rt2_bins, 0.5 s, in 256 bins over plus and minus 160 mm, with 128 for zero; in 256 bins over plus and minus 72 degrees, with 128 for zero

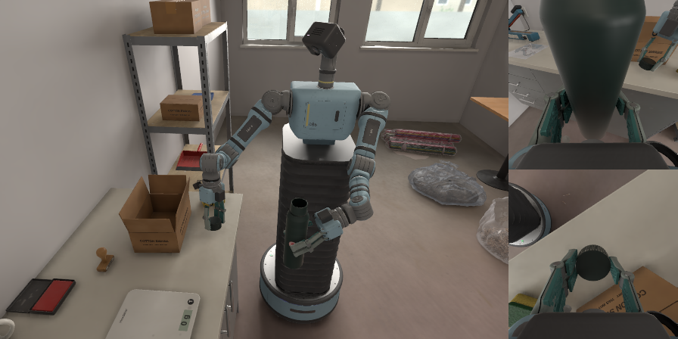R 430 -409 966, 15 0 -99, 85 -51 13, 52. L 572 -130 1034, 28 -88 -38, -95 -30 0, 63. Camera 1231 -205 1695, -85 -6 -53, -7 100 0

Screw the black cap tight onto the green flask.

0 151 166 151 124 114 160 190 128 128 128 128 128 128 169
